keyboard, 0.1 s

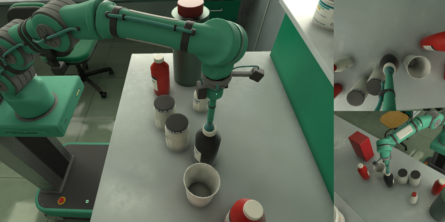R 100 558 377, 2 100 -1, 6 -1 -100, 0. Camera 746, -4 77 64, 100 5 0

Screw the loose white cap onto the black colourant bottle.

> r5 s1 z40
